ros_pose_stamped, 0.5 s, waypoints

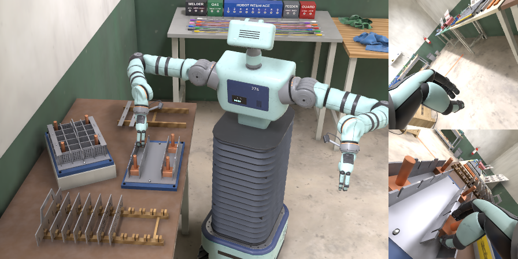R 457 -334 57, 2 -2 -100, 94 35 1, 32, tips 13 16 104, 18 60 105, 3 61 106. L 478 470 115, 9 1 -100, -96 -25 -9, 14, tips 12 -26 105, 17 -52 106, 4 -53 106. Base. Camera 1829 542 1105, -77 -36 -52, -42 91 0
right_pose: {position: {x: 0.4569, y: -0.3340, z: 0.0573}, orientation: {x: 0.568, y: 0.823, z: -0.002, w: 0.012}}
right_gripper: {position: 0.0322}
right_thumb: {thumb_x: 0.0126, thumb_y: 0.0158, thumb_z: 0.1044}
right_index: {index_x: 0.0177, index_y: 0.0605, index_z: 0.1052}
right_middle: {middle_x: 0.0031, middle_y: 0.0607, middle_z: 0.1057}
left_pose: {position: {x: 0.4784, y: 0.4701, z: 0.1145}, orientation: {x: -0.790, y: 0.612, z: -0.030, w: 0.032}}
left_gripper: {position: 0.0142}
left_thumb: {thumb_x: 0.0123, thumb_y: -0.0259, thumb_z: 0.1048}
left_index: {index_x: 0.0173, index_y: -0.0524, index_z: 0.1055}
left_middle: {middle_x: 0.0036, middle_y: -0.0529, middle_z: 0.1055}
base: {forward: 0.0000, left: 0.0000, turn_left: 0.000}

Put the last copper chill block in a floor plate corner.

right_pose: {position: {x: 0.4551, y: -0.3349, z: 0.0373}, orientation: {x: 0.568, y: 0.823, z: 0.012, w: 0.000}}
right_gripper: {position: 0.0172}
right_thumb: {thumb_x: 0.0133, thumb_y: 0.0369, thumb_z: 0.0987}
right_index: {index_x: 0.0173, index_y: 0.0478, index_z: 0.1021}
right_middle: {middle_x: 0.0036, middle_y: 0.0523, middle_z: 0.1033}
left_pose: {position: {x: 0.4783, y: 0.4702, z: 0.1144}, orientation: {x: -0.790, y: 0.612, z: -0.030, w: 0.032}}
left_gripper: {position: 0.0140}
left_thumb: {thumb_x: 0.0124, thumb_y: -0.0259, thumb_z: 0.1049}
left_index: {index_x: 0.0173, index_y: -0.0519, index_z: 0.1046}
left_middle: {middle_x: 0.0027, middle_y: -0.0527, middle_z: 0.1051}
base: {forward: 0.0000, left: 0.0000, turn_left: 0.001}
